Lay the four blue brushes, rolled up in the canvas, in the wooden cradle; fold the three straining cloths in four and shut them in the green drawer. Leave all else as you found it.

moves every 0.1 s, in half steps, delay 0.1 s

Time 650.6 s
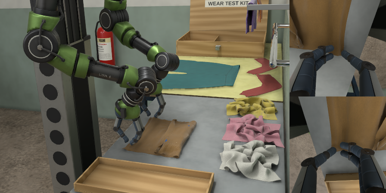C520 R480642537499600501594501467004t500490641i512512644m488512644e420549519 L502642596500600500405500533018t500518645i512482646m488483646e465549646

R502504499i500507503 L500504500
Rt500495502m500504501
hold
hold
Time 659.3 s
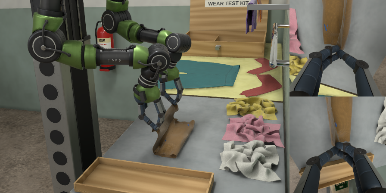C520 R504624526522597492592477468000t500493645i512504647m488503647e424550522 L525625585520598493408521532000t500507646i512496647m488497646e468551641

R540510482 L539508484
R541514484 L538512482
R539518484501500502500 L537516485
R537522485501500504500 L535520486501500502500
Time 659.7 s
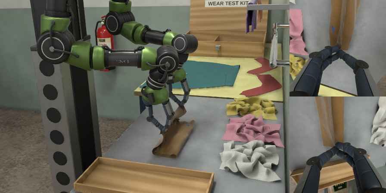C520 R511625523522597492592477468000t500494645i512504647m488503647e431552523 L532626583521597492408522532000t500507646i512496647m488497646e472552637

R535526486503500508500 L532526489504500505500
R531532487503500509500 L530530488505500507500
R528534488503500509500 L526532489503502509500
R524538490503500509500 L525534491503500509500
